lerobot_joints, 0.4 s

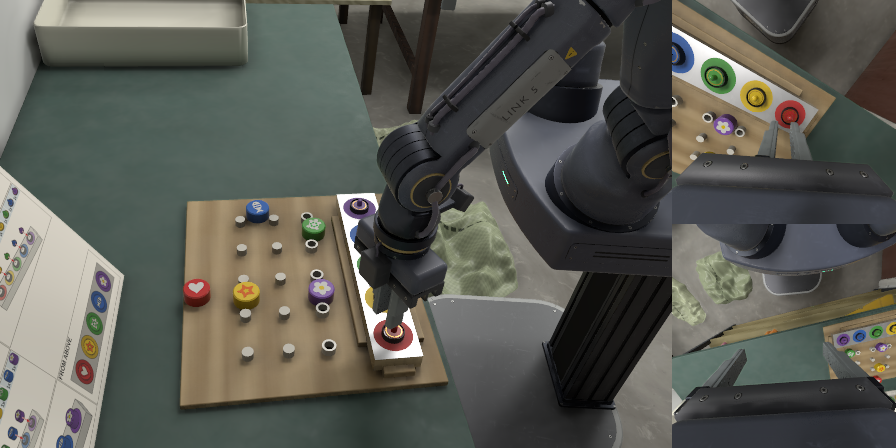R joints -14 7 28 107 -18 81 46, 311 -84 306, 0 0 -100, 0 100 0, 110. L joints 6 25 -23 110 -14 38 17, 391 379 74, 1 0 -100, -56 83 0, 17. Torso joints 528. Base. Camera 491 890 679, -4 -74 -67, -100 -2 7
{"right_j1.pos": -13.6, "right_j2.pos": 6.6, "right_j3.pos": 27.5, "right_j4.pos": 107.2, "right_j5.pos": -18.2, "right_j6.pos": 81.2, "right_j7.pos": 46.4, "right_grip.pos": 100, "left_j1.pos": 6.3, "left_j2.pos": 25.0, "left_j3.pos": -23.1, "left_j4.pos": 109.7, "left_j5.pos": -13.6, "left_j6.pos": 38.3, "left_j7.pos": 17.4, "left_grip.pos": 15, "t1.pos": 527.9, "forward.pos": 0.0, "left.pos": 0.0, "turn_left.pos": 0.0}

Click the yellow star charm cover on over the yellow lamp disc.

{"right_j1.pos": -13.6, "right_j2.pos": 6.6, "right_j3.pos": 27.5, "right_j4.pos": 107.2, "right_j5.pos": -18.2, "right_j6.pos": 81.2, "right_j7.pos": 46.4, "right_grip.pos": 100, "left_j1.pos": 0.9, "left_j2.pos": 35.4, "left_j3.pos": -23.9, "left_j4.pos": 96.9, "left_j5.pos": -7.9, "left_j6.pos": 43.0, "left_j7.pos": 32.9, "left_grip.pos": 41, "t1.pos": 527.8, "forward.pos": -0.2, "left.pos": 0.0, "turn_left.pos": 0.0}
